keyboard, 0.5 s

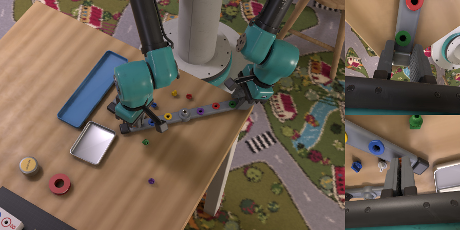R -70 1265 710, 0 100 0, -57 0 -82, 3. L 217 1279 785, -39 91 -11, -26 0 97, 27. Camera 1301, 2 87 50, 100 -2 0

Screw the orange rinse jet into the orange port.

R> e6 z19 L> x27
